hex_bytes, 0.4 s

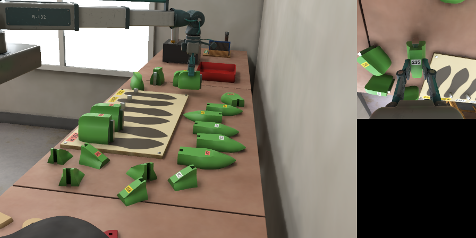R 76 393 1735, 0 100 0, 7 0 -100, 27. Camera 493, 2 33 94, 100 -5 0

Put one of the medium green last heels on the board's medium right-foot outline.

541BA973E80780487FFFF
